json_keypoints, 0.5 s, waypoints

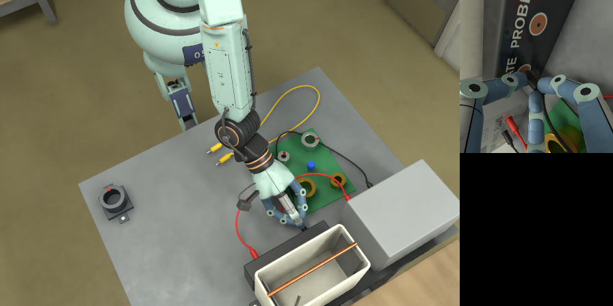R 631 -78 55, 73 15 -67, -68 21 -70, 12, tips 0 -21 146, 9 6 144, -9 5 144. Base. Camera 901 -347 1028, -44 20 -87, 49 87 -5
{"arm": {"points": [543.8, -96.5, 134.5, 642.3, -81.2, 65.7, 620.4, -74.6, 43.3], "thumb": [0.0, -21.0, 146.3], "index": [8.5, 5.6, 144.2], "middle": [-9.4, 5.4, 143.9]}, "base": [0.0, 0.0, 0.000]}

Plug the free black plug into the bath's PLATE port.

{"arm": {"points": [559.3, -96.4, 135.7, 653.8, -79.9, 63.0, 640.2, -75.8, 48.9], "thumb": [0.0, -21.1, 146.3], "index": [1.5, 2.6, 140.5], "middle": [-2.9, 3.1, 140.8]}, "base": [0.2, 0.0, 0.000]}
